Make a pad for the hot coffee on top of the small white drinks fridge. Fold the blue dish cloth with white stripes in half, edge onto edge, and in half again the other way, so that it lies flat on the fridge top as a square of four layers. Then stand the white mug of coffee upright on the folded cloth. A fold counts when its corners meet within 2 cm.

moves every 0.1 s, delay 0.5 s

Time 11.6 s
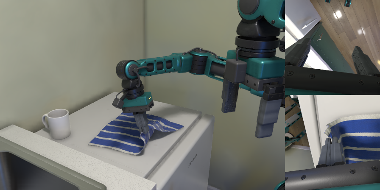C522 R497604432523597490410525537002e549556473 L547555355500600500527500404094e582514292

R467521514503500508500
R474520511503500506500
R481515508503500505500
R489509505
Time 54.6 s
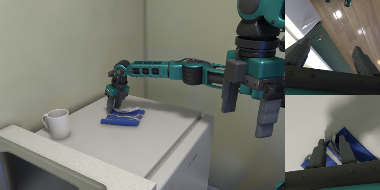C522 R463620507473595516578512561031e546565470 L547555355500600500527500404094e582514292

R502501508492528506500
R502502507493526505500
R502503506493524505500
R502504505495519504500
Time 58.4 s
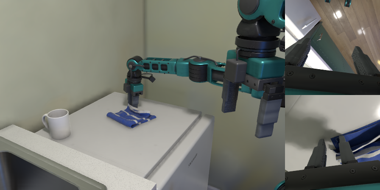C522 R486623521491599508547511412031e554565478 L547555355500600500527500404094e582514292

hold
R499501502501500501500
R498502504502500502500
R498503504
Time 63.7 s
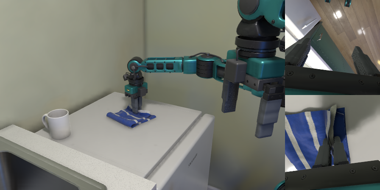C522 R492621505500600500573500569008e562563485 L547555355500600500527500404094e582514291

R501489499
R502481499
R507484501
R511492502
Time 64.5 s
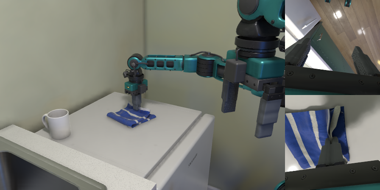C522 R492616505500600500573500569003e563562485 L547555355500600500527500404094e582514291

R501508500500498500500
R501516500500496500500
R502519499500496500500
R501517499500496501500
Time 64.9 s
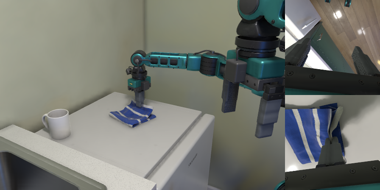C522 R495614505500600500573499569003e566562487 L547555355500600500527500404094e582514292

R501510499
R501503500499499500500
hold
hold
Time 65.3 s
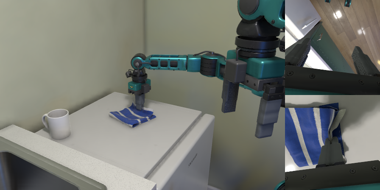C522 R495619505500600500570499571003e567563488 L547555355500600500527500404094e582514291

R499492500
R497484499501499500500
R496489498501495500500
R495499498500491500500
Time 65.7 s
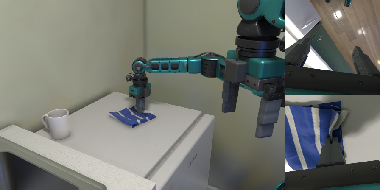C522 R496622505500600500568500573003e568564488 L547555355500600500527500404094e582514291

R498509500
R501514501500498500500
R501510502
hold
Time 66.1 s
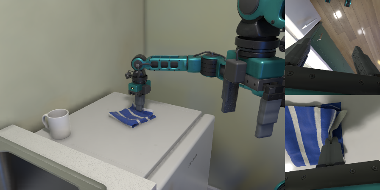C522 R495618504500600500567500574003e567563488 L547555355500600500527500404094e582514291

hold
hold
hold
R500501500500500500521
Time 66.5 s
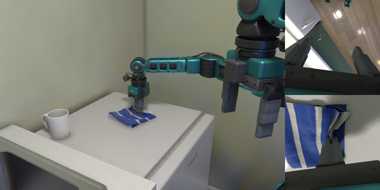C522 R495622504500600500561500579003e566564487 L547555355500600500527500404094e582514291

hold
hold
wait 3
R500495500500498500507
R500487500500494500500
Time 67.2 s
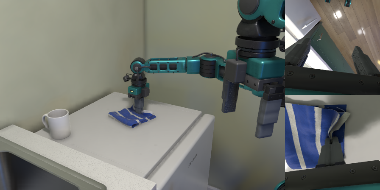C522 R494622504500600500561500579008e566564487 L547555355500600500527500404094e582514291

R500480500500490500512
R500478499500485500500
R498482499500478500515
R496491497500470500500
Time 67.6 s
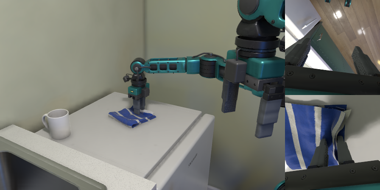C522 R494622504500600500561500579024e566564487 L547555355500600500527500404094e582514291

R495498497500466500514
R495501497500465500500
R495501496500464500514
R494501496500463500500
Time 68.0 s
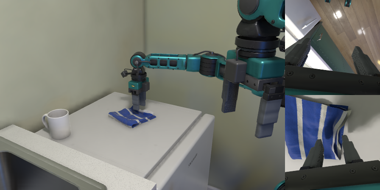C522 R494615504500600500549500587043e566562487 L547555355500600500527500404094e582514292

R494501497500464500514e494496495
R495501497500465500500
R496500497500470500507
R497500498500478500500
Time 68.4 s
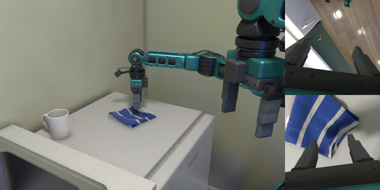C522 R492612503500600500502500600066e564562486 L547555355500600500527500404094e582514292

R498500499500486500500
hold
hold
hold
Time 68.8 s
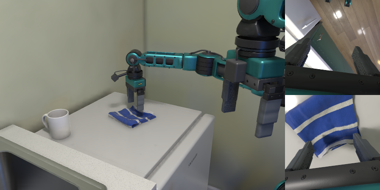C522 R490613502500600500450500586089e562561484 L547555355500600500527500404094e582514291

R500508500
R501515501
R504517504
R507515507
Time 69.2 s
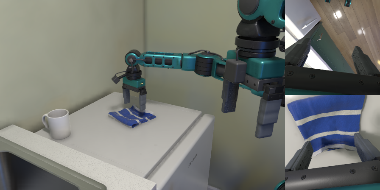C522 R489613501500600500431500572093e561561484 L547555355500600500527500404094e582514291

R509511509
R509508510
R507507507
R505508505
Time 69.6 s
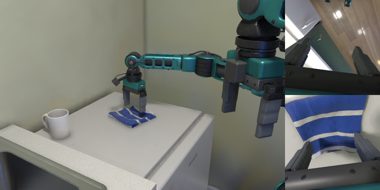C522 R489616501500600500431500573093e561562484 L547555355500600500527500404094e582514291

R502506502
hold
R500494500
R500484501500501499500
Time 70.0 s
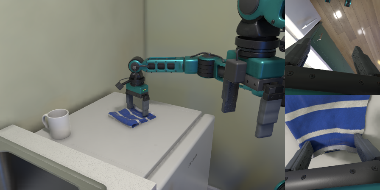C522 R493621505500600500431500573093e564563486 L547555355500600500527500404094e582514291

R499477502500505500500
R498476502500510500500
R496484504500515500500
R495493505500517500500
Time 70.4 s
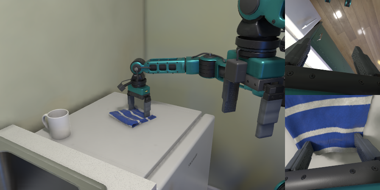C522 R494623506499600500431500573093e565564487 L547555355500600500527500404094e582514291

R496497506500518500500
R496497505500518500500
R496496505500518500500
R495497505500517500500
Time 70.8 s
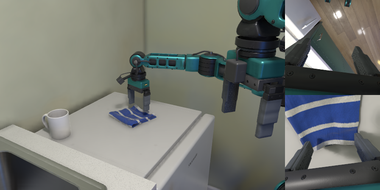C522 R494615507500600500437500578093e564562486 L547555355500600500527500404094e582514291

R496497505500515500500
R497498504500513500500
R498499503500508500500
hold
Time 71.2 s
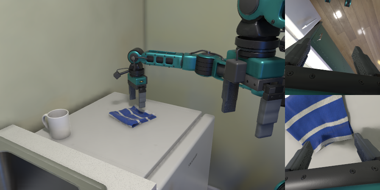C522 R492612509500600500461500592093e561561484 L547555355500600500527500404094e582514291

R500500500
hold
R500500499500501500500
R499501496500507500500
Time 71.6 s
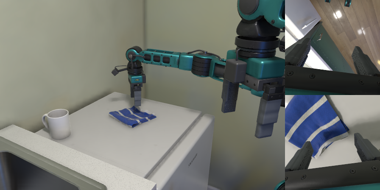C522 R490611511500600500483500599093e557561481 L547555355500600500527500404094e582514291

R497502491500515500500
R495504485500524500500
R494505480500532500500
R494505478500537500500
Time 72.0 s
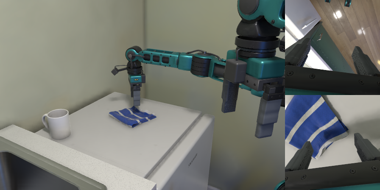C522 R490611512500600500486500599093e557561480 L547555355500600500527500404094e582514291

R494505477500539500500e501499500
R494508478500537500500e498497499
R494511481500532500500e497500498
R498516490500519500500e499504500
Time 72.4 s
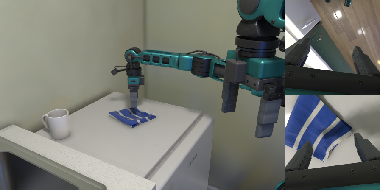C522 R489612508500600500508500600093e557561481 L547555355500600500527500404094e582514291

R502521499500507500500e503508503
R505519504e505507504
R506513506
R504507504
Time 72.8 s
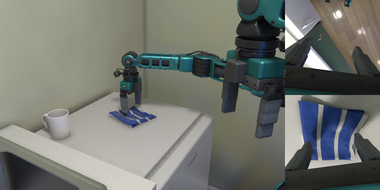C522 R486615498500600500560500580093e557561481 L547555355500600500527500404094e582514291

R502502502
R501494501
R501484501
R500478500
